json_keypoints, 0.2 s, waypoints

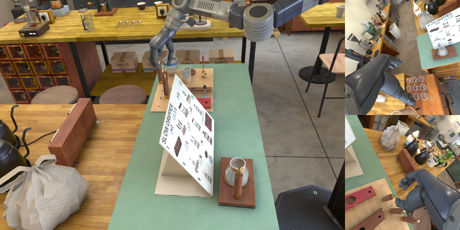R 655 -370 1092, 0 1 -100, 97 25 0, 30, tips 15 25 124, 24 70 125, 6 69 125, -10 40 66, -22 39 60. L 362 368 1349, 0 0 -100, -100 0 0, 96, tips 15 12 123, 21 -106 124, 4 -106 125, -13 -107 122, -28 -104 102. Base. Camera 827 661 1613, -14 -79 -60, -97 24 -8
{"right": {"points": [655.5, -371.2, 1212.3, 631.1, -376.6, 1092.3, 679.6, -364.3, 1092.3], "thumb": [15.1, 24.5, 124.0], "index": [23.6, 69.7, 125.3], "middle": [6.1, 69.5, 124.9], "ring": [-9.9, 40.1, 66.4], "little": [-21.6, 38.7, 60.0]}, "left": {"points": [362.1, 368.4, 1468.9, 303.8, 368.1, 1349.1, 419.8, 368.1, 1348.8], "thumb": [15.1, 12.0, 123.1], "index": [21.1, -105.7, 124.2], "middle": [4.0, -106.2, 125.3], "ring": [-12.5, -106.9, 121.5], "little": [-28.1, -104.4, 102.2]}, "base": [0.0, 0.0, 0.000]}

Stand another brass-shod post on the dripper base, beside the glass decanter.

{"right": {"points": [654.8, -371.3, 1194.8, 630.5, -377.2, 1074.7, 679.5, -364.8, 1074.8], "thumb": [15.3, 24.2, 124.1], "index": [23.6, 70.4, 125.3], "middle": [6.1, 70.0, 124.7], "ring": [-10.7, 40.1, 66.0], "little": [-21.4, 38.7, 60.1]}, "left": {"points": [361.9, 368.7, 1468.8, 303.7, 368.4, 1349.0, 419.7, 368.4, 1348.7]}}
